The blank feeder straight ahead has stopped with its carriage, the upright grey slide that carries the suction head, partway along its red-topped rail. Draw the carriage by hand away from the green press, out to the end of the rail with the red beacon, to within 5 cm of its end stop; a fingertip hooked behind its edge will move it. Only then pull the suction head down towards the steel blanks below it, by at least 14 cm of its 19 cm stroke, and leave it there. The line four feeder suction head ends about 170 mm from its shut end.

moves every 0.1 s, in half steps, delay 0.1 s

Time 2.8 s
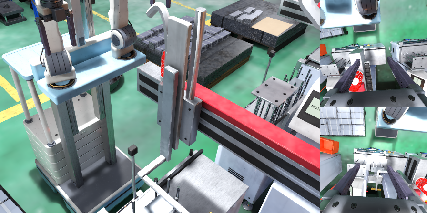C540 R424620460500600500571500571080e396588520 L505619549500600500571500571080e455588592

hold
R508502496501496498500
R519506491502492494500
R540512482505482489500
R564520472507474483460
R583528466509466480460
R595532462510462475460
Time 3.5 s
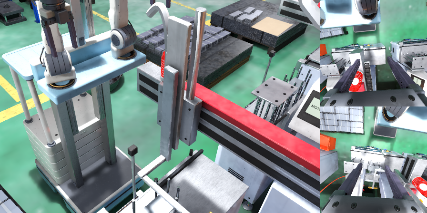C540 R428621458504600502565496576050e397588517 L505619549500600500571500571080e455588592

R601534461510460473460
R604534461509460470500
R605534462509460467500
R607536463507460466500
R608536466507462466500
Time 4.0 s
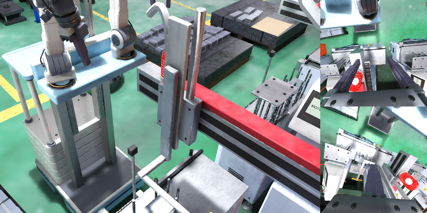C540 R448627450520597512541480589000e404590504 L505619549500600500571500571080e455588592

R609536467505462465500
R611538468505464462500
R610538470505466462500
R610538470503468461500
R611538471503468461500
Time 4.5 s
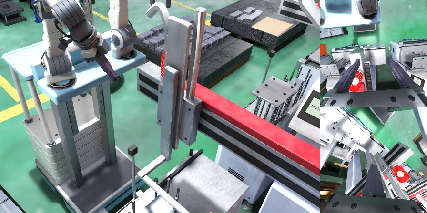C540 R469635444538590524512470595000e411596492 L505619549500600500571500571080e455588592

R611540471503470458500
R613542472502472455500
R611542471501474454500
R611542471501476454500
R610544473499478453500
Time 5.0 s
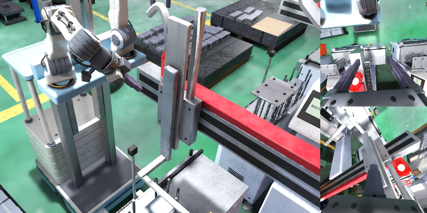C540 R490642438555576535484469594000e419605479 L505619549500600500571500571080e455588592

R610548473499482453500
R609550472499484450500
R607552470497488449500
R605556467497492449500
R603560465495494448500
